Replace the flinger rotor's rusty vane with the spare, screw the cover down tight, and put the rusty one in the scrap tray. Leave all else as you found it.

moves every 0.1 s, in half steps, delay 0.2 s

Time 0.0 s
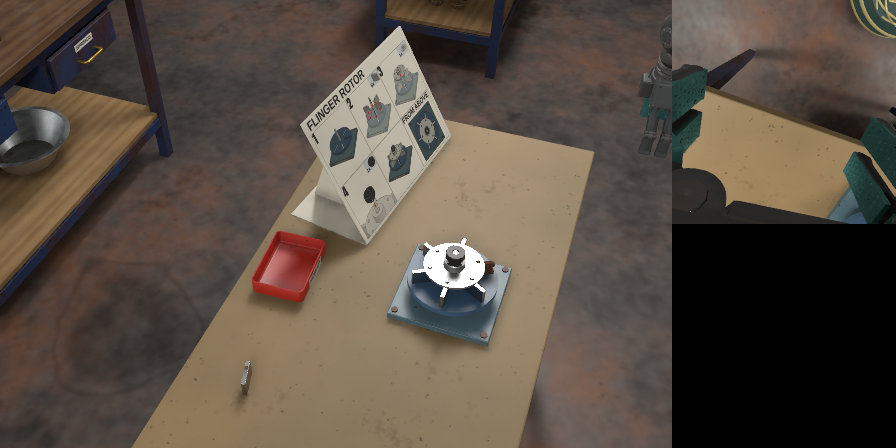C544 R647746565499600500472500404112e690636465

hold
B504500499
B513500497
B526500495
B538500493
B548500490
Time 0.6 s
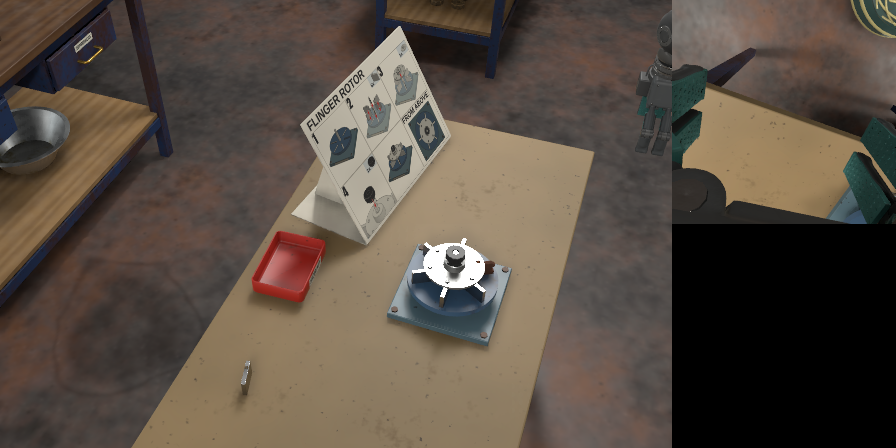C544 R643746567499600501471500404112e685636467

B555499488
B561499487
B563499488
B562499488
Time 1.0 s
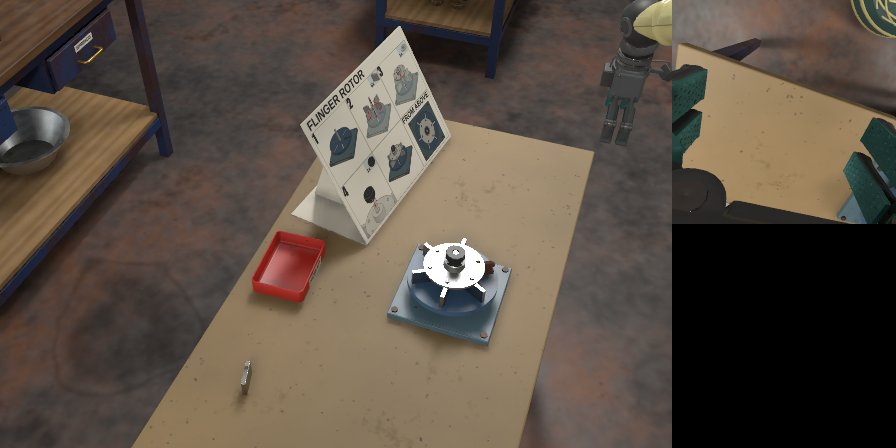C544 R626746577499600501468500405112e665636475

B558499489
R502498499 B552500491
B542500493
B530500493
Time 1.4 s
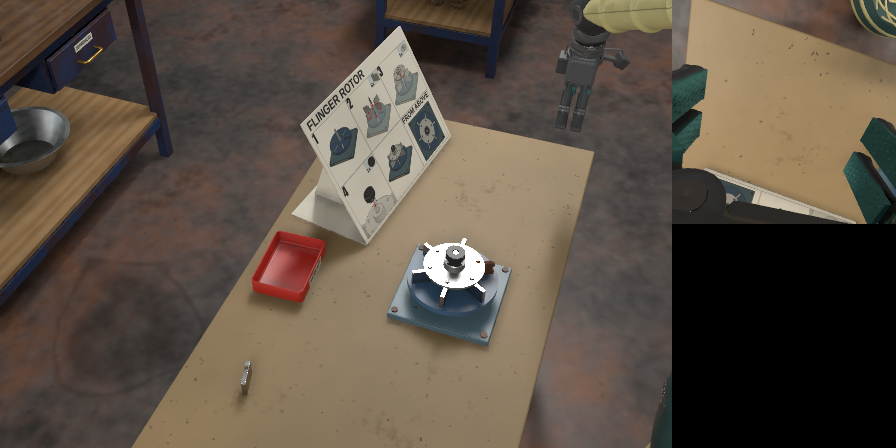C544 R608746587499600500464500407112e643636485

B518500496
hold
hold
hold
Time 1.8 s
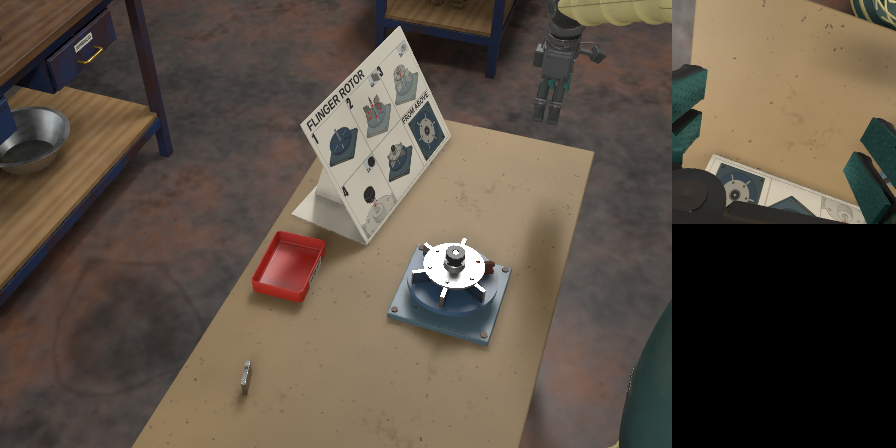C544 R602746591499600500463500407112e636636488

hold
hold
hold
hold
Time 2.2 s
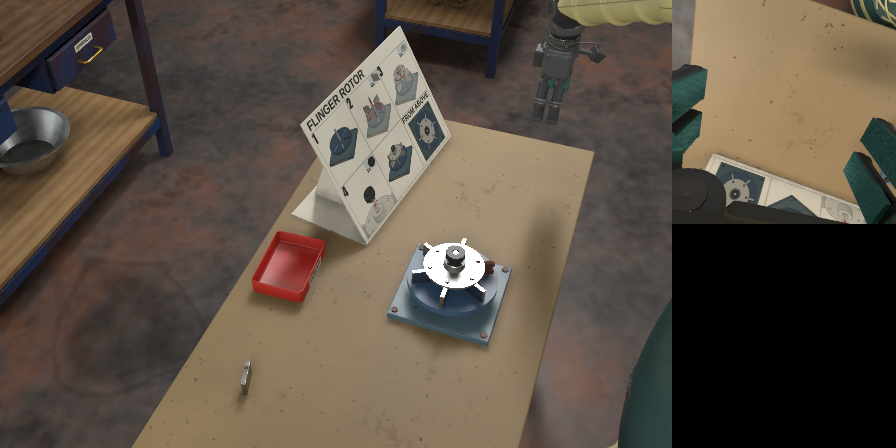C544 R602746591499600500463500407112e636636488

R499502498
R493506495499502498500e500500504
R485510490498502497500e502500508
R478516485496502498500e502500512
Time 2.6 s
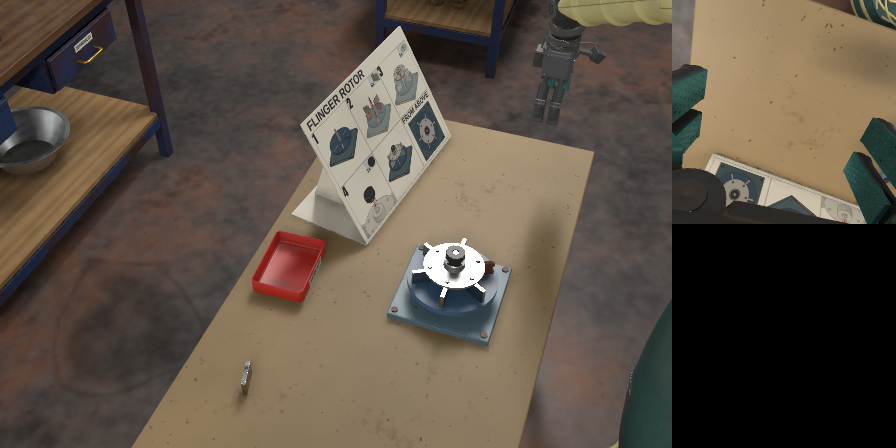C544 R601747591500600500463500407112e636636489

R471522477495504496500e503500517
R465526471496506493500e505498520
R460530465496508493500e506498527
R453534458493508492500e508500530
